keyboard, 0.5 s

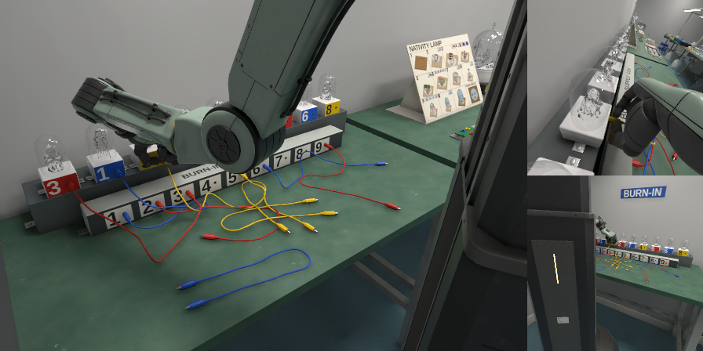R -254 452 828, -16 94 29, 88 0 48, 0, tips 18 42 129, 25 67 132, 8 54 76, -13 52 68. Base. Camera 554, 0 51 86, 100 0 0

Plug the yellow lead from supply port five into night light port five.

> z16 thumb 4 -11 1 index -1 13 -2 middle 0 -1 7 ring 0 -4 9
